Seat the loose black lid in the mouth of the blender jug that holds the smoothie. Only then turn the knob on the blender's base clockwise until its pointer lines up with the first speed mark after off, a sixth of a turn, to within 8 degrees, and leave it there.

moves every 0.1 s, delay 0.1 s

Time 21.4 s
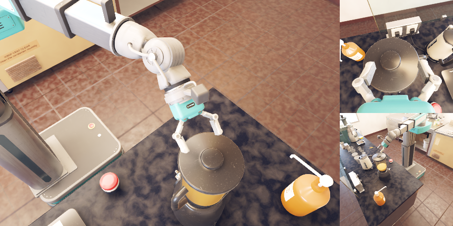C556 R515615312543554427414499448070e473589362

R481472523486497490500
R479471527486496489500
R476472531486494490500
R475473533487493491500
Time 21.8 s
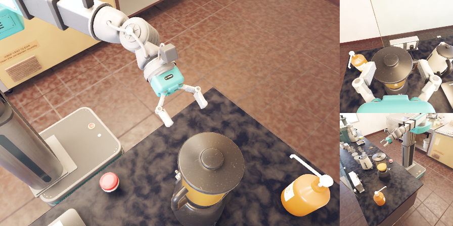C556 R506604322553530421417500445070e459589374

R477477533489493492500
R480482530491493494500
R486488522494494496500
R492493513497496497500
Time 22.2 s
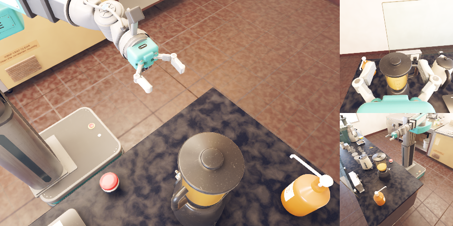C556 R496594336563511423423500436070e444589387

R497497505
hold
hold
hold
hold
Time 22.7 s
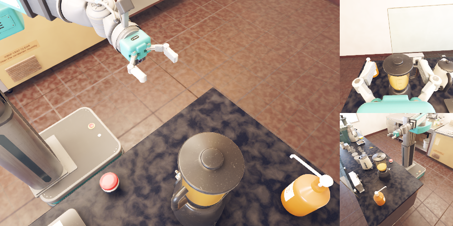C556 R494592340566507425425500434070e440589389

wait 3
R500502500e500503500
R500506500e500507500
R500510500e500511500
R500513500e500514500
